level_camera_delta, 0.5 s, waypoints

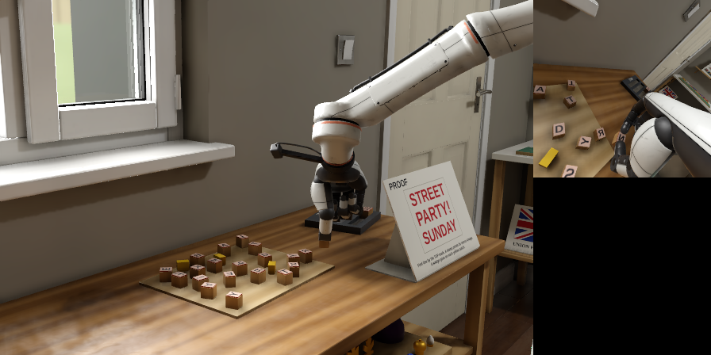R 129 407 1268, 0 100 -1, 16 1 99, 7, tips 24 46 155, 26 85 157, 9 64 89, -14 60 80, -32 60 73. Base. Camera 1218, 0 21 98, 100 -1 0

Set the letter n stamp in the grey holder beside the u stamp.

R561495656492430500493t501513495i502488494m500499501r500500500l500500500 B500500500
